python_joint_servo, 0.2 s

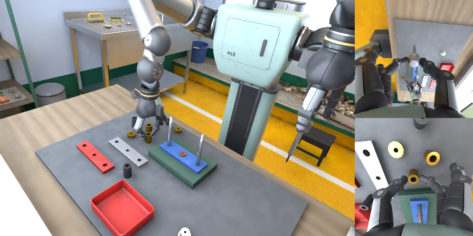R joints 117 23 -126 105 -60 18 -6, 520 -133 47, 0 0 -100, -99 11 0, 23, tips 0 -22 145, 23 81 144, 0 18 147, -23 89 140. L joints 152 33 -140 98 -76 46 -48, 514 289 295, 0 -1 -100, 99 -10 1, 20, tips 0 20 144, 23 -78 145, 0 -18 146, -23 -78 145. Torso joints 674. Base. Camera 997 300 532, -70 -47 -54, -60 80 8
right.servo_j([2.034, 0.410, -2.198, 1.824, -1.056, 0.306, -0.104])
right.gripper.move(0.023)
right.move_thumb(0.000, -0.022, 0.145)
right.move_index(0.023, 0.081, 0.144)
right.move_middle(0.000, 0.018, 0.147)
right.move_ring(-0.023, 0.089, 0.140)
left.servo_j([2.655, 0.584, -2.443, 1.717, -1.332, 0.809, -0.831])
left.gripper.move(0.020)
left.move_thumb(0.000, 0.020, 0.144)
left.move_index(0.023, -0.078, 0.145)
left.move_middle(0.000, -0.018, 0.146)
left.move_ring(-0.023, -0.078, 0.145)
torso.move(0.674)
base.move(0.000, 0.000, 0.000)

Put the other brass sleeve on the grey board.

right.servo_j([2.063, 0.423, -2.159, 1.832, -1.102, 0.339, -0.116])
right.gripper.move(0.033)
right.move_thumb(0.000, -0.029, 0.145)
right.move_index(0.023, 0.087, 0.140)
right.move_middle(0.000, 0.026, 0.147)
right.move_ring(-0.023, 0.093, 0.137)
left.servo_j([2.658, 0.585, -2.443, 1.719, -1.334, 0.809, -0.831])
left.gripper.move(0.005)
left.move_thumb(0.000, 0.008, 0.140)
left.move_index(0.023, -0.079, 0.145)
left.move_middle(0.000, 0.001, 0.139)
left.move_ring(-0.023, -0.079, 0.145)
